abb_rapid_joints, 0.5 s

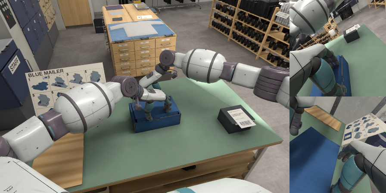R joints 94 16 -77 61 98 -61 -50, 835 91 892, 0 0 -100, 7 100 0, 100, tips 21 -2 153, 30 118 155, 6 118 155. L joints 91 51 -80 106 94 -44 -27, 672 80 931, 4 -14 -99, -30 94 -14, 72, tips 22 -12 153, 30 -105 155, 6 -104 155. Torso joints 482. Base. Camera 89 253 1535, 76 -14 -64, -21 -98 -3
T_ROB_R: MoveAbsJ [94.1,15.5,-77.4,60.8,98.3,-61.4,-49.6], vmax, fine, tool0;
T_ROB_R: g_MoveTo 99.6;
T_ROB_R: Set_thumb [20.6,-2.1,153.1];
T_ROB_R: Set_index [29.6,117.9,154.7];
T_ROB_R: Set_middle [5.8,117.8,154.6];
T_ROB_L: MoveAbsJ [90.8,51.3,-80.5,106.2,94.0,-44.4,-26.9], vmax, fine, tool0;
T_ROB_L: g_MoveTo 72.5;
T_ROB_L: Set_thumb [21.7,-12.0,153.0];
T_ROB_L: Set_index [30.2,-105.2,154.7];
T_ROB_L: Set_middle [6.1,-104.5,154.5];
Set_torso [481.9];
Set_base [0.0,0.0,0.0];

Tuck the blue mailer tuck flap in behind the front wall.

T_ROB_R: g_MoveTo 100.9;
T_ROB_R: Set_thumb [22.6,-3.3,153.1];
T_ROB_R: Set_index [29.6,118.1,154.7];
T_ROB_R: Set_middle [5.8,118.1,154.6];
T_ROB_L: MoveAbsJ [96.4,46.0,-84.8,104.4,86.6,-56.1,-16.9], vmax, fine, tool0;
T_ROB_L: g_MoveTo 71.2;
T_ROB_L: Set_thumb [21.8,-12.1,153.0];
T_ROB_L: Set_index [30.2,-102.2,154.7];
T_ROB_L: Set_middle [6.2,-104.7,154.6];
